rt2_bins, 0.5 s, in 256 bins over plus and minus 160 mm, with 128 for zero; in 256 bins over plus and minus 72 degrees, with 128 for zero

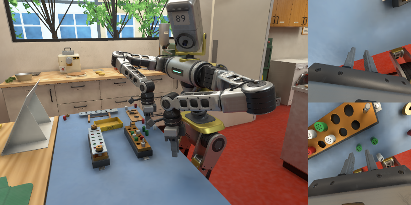R 270 -21 62, 0 -1 -100, -27 -96 1, 30. L 275 289 74, -8 7 -99, -64 -77 0, 24. Base. Camera 629 908 513, -37 -87 -31, -92 40 -1

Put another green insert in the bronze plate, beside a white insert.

0 132 127 104 128 128 128 186 128 128 128 128 128 128 200 128 128 128
